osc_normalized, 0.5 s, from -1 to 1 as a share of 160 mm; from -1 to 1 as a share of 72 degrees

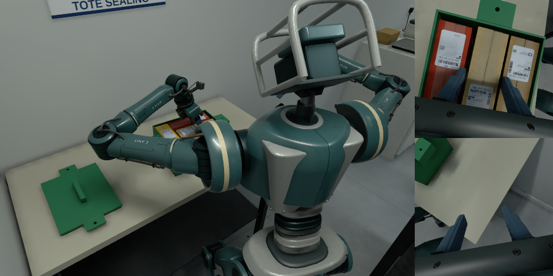R 479 -219 198, 22 45 -86, 89 -46 -1, 60. L 419 158 133, 11 -39 -92, -96 -26 0, 60. Base. Camera -469 404 763, 76 -25 -60, -29 -96 3

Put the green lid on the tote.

[0.000, 0.000, 0.000, 0.000, 0.000, 0.000, -0.09, -0.012, 0.040, 0.036, -0.001, 0.000, 0.017, -0.09, 0.000, 0.000, 0.000]
